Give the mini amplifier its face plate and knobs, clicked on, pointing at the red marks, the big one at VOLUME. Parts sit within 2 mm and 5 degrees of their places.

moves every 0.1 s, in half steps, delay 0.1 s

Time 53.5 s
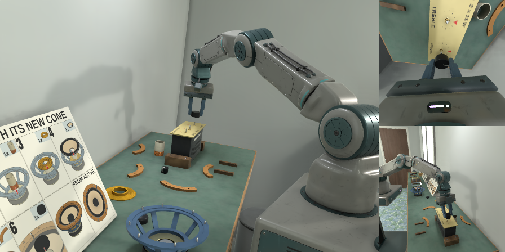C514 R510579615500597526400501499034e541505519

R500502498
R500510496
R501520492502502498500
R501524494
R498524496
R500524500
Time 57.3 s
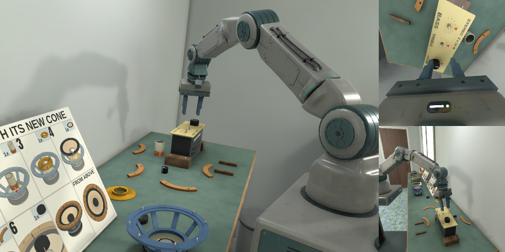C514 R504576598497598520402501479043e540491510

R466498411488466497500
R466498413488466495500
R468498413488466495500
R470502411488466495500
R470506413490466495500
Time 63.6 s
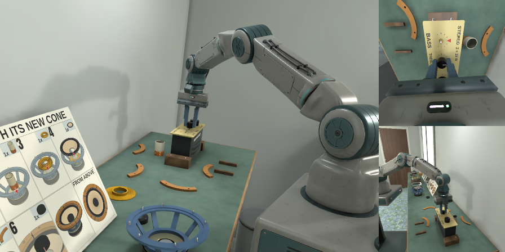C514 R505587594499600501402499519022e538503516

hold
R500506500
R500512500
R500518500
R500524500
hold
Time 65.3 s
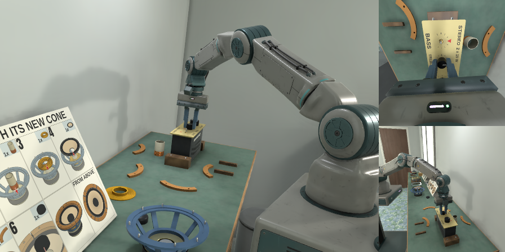C514 R505588594499600501402499519022e538504516

hold
hold
R500500500
R500484498
R498466496
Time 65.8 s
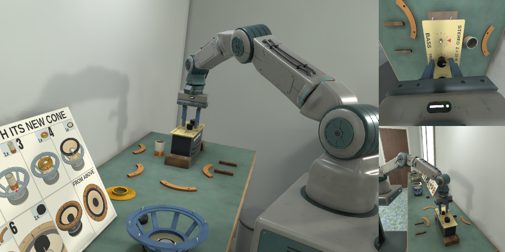C514 R505587594499600502402499519037e538503516

R487450485502492500500
R473448467504484500506
R455470448506474499500
R440498434508468499500
R434514430508464499500
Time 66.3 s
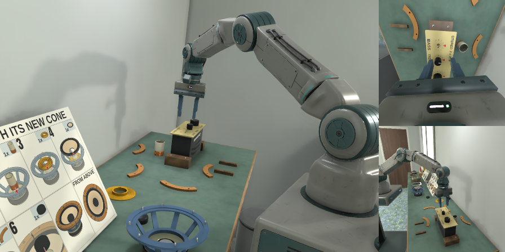C514 R499576588499600505400499508043e537494509

R436514430510464501500
R438514430510464501500
R434514428508464501500
R432514430508464503500
R434514430510466503500
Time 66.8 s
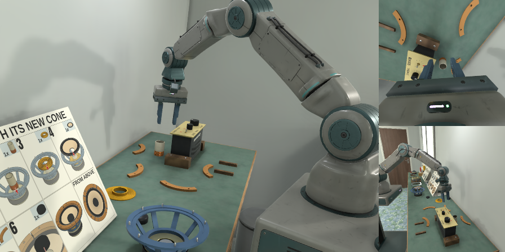C514 R481580569496599513403499474043e530486496

R436514428510466503500
R434514428508464505500
R434514430508464505500
R436514430508464505500
R434514428507464507500
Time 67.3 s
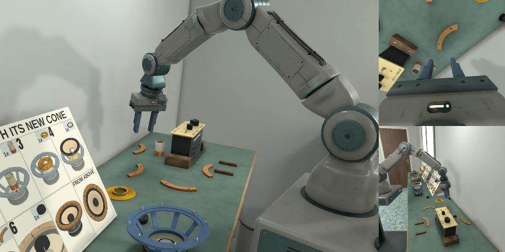C514 R463584550487597518417500444043e525482486

R434514428507466507500
R434514428505466507500
R432514426505464509500
R432514426505464509500
R434516426505464509500
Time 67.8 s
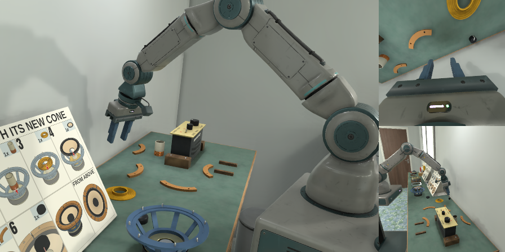C514 R445588530475595518441500420043e521483480

R434524428503464508500
R438538432503466508500
R453558447503474506500
R469572465502484504500
R485564485
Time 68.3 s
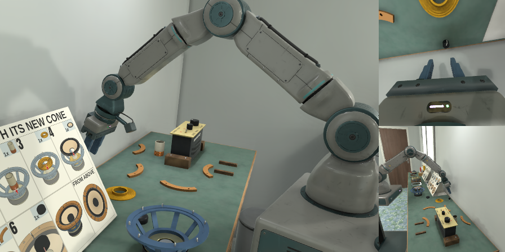C514 R428597511464592513468501405043e514490478

R496546496500498502500
R500522500
R502506500
hold
hold
R500508500500500500497
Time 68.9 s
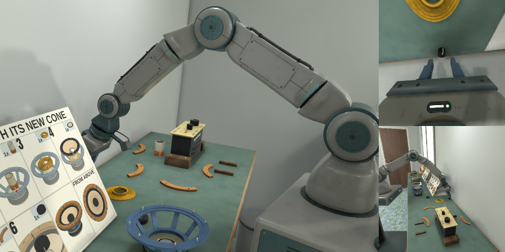C514 R426608509463592512471501404043e511496479

R498518500
R498528498498500500500
R500532498
R502530500
R500524502
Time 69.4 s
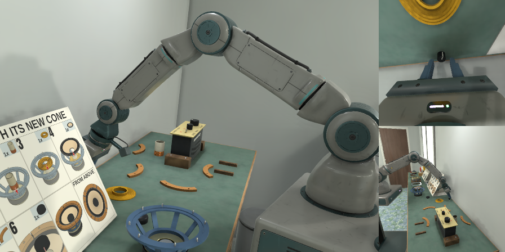C514 R426613509463592511471500404040e509500480

R500512502
hold
hold
R500500500500500500460
hold
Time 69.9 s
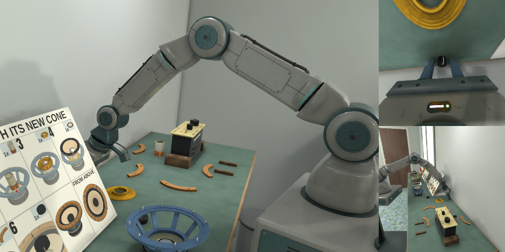C514 R426616509463592511471500404040e508502481

hold
hold
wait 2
R500482500
R500460500
R504432502500504500500
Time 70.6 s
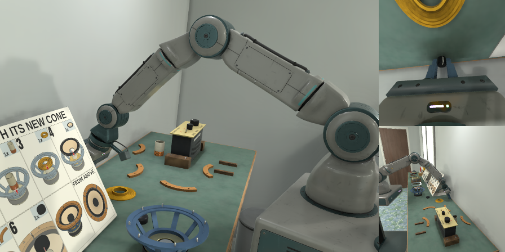C514 R426614509463592511471500404021e509502481

R509412509500510500500
R524408526500526500500
R542418544500542498500
R553442557500556498500
R560468564500564498500
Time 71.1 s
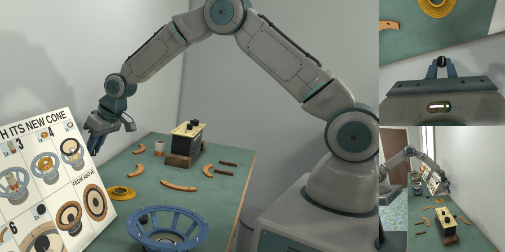C514 R433592516466592520449500414021e515487475

R562482568500566498500
R562486568500566500500
R564486566500566500500
R564486564500566498500
R565486562500566498500
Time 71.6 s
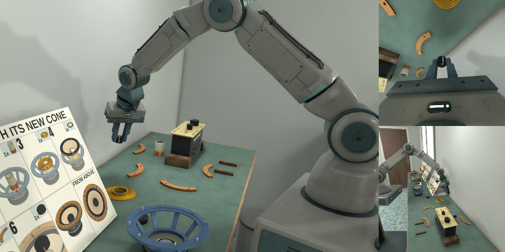C514 R450587534483592535409499460021e515483466

R565486562500566498500
R565486562500566500500
R565488562500566500500
R565486562500566500500
R565486560500566500500
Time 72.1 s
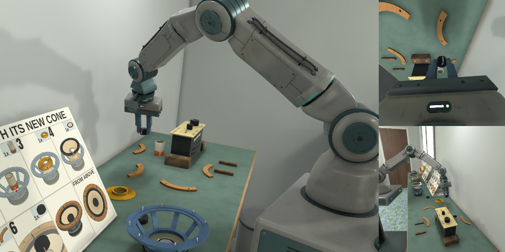C514 R468583551507593537402499521021e511488466

R565484558500566500500
R565486558500566500500
R563486558500564500500
R563486558500564498500
R563486558500566500500
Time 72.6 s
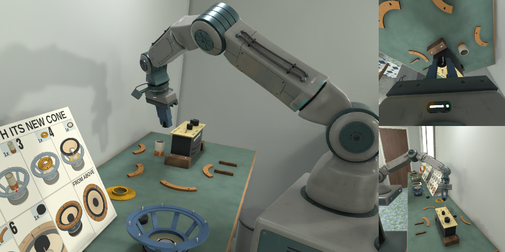C514 R485579567526593526433498574021e510496476

R561486556500566500500
R559486554500562500500
R554490549500556500500
R537504534500540500500
R520516518500522500500
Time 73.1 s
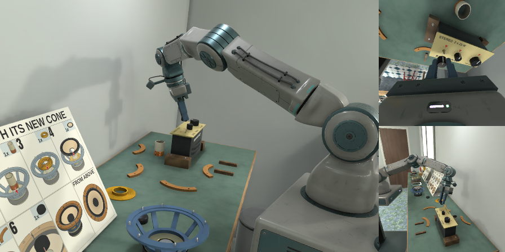C514 R501576581536593508483498599021e515507496

R507512507500510500500
hold
hold
hold
hold
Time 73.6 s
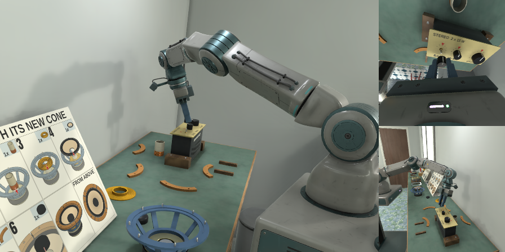C514 R502578582537593505490499600021e517511500

hold
R500510500
R500520500500500498500
R500522500
R498520500
R500520500
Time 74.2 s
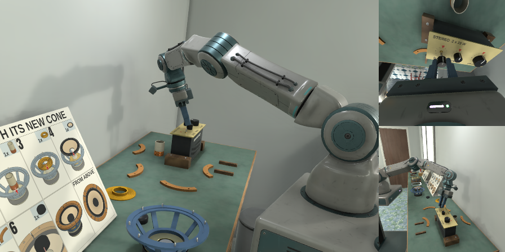C514 R502581582538593505490499600021e516513500

R500520500
R500518500
R500518500
R500512500
hold
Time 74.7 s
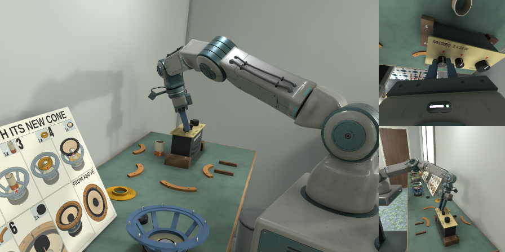C514 R502587582538593505490499600021e516515501

hold
R500506500
R502514500
R502520500
R504524500
R504524500
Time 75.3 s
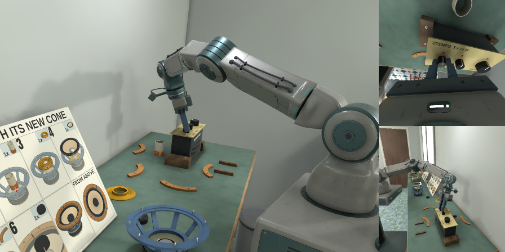C514 R502587582537593506490498599021e515516501

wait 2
R502516500
R500510500
R498502500
R498496500
R498494500
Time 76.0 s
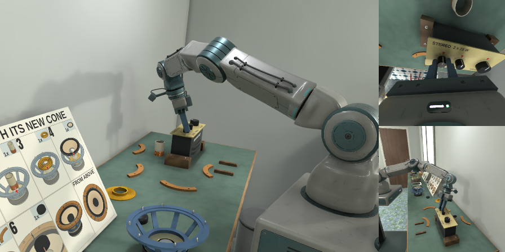C514 R502587582538592505490498600021e515516501

hold
hold
R498494500500500500515
hold
hold
hold
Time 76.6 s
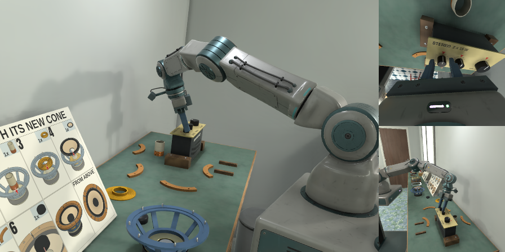C514 R502587582538592506490498600036e515515500

R502494500
R500480500
R502460498
R507440493
R516430477500500500540
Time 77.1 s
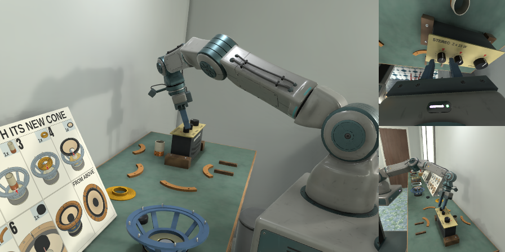C514 R502582582538592505490498600036e516513500

R528432456498500500540e497428445
R537440443498500500538e494424433
R539450441
R535462451
R525474464
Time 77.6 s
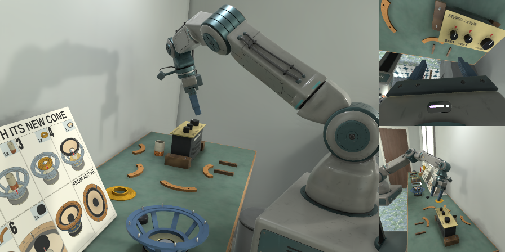C514 R510565571537593505490499600080e516494486

R514486481
R505494492
hold
hold
hold
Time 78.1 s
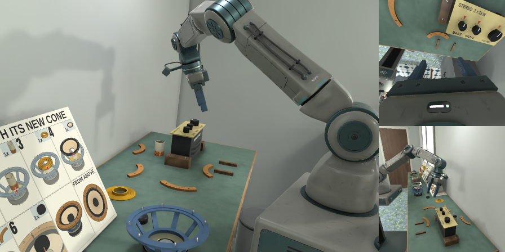C514 R513562566537593505490499600080e517489481

hold
hold
hold
hold
hold
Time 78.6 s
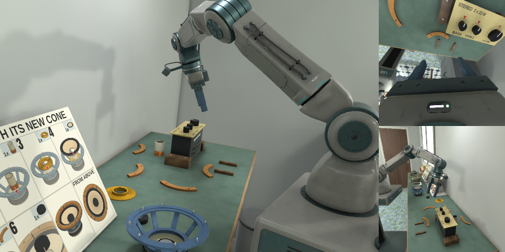C514 R513562566538593504490499600080e517489481

hold
hold
hold
hold
hold
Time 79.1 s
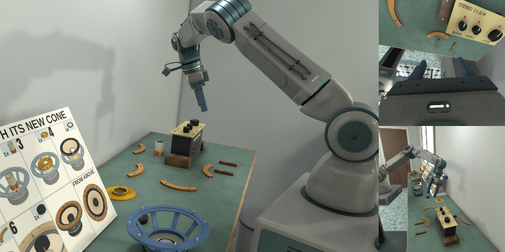C514 R513562566538593504490499600080e517489481

done
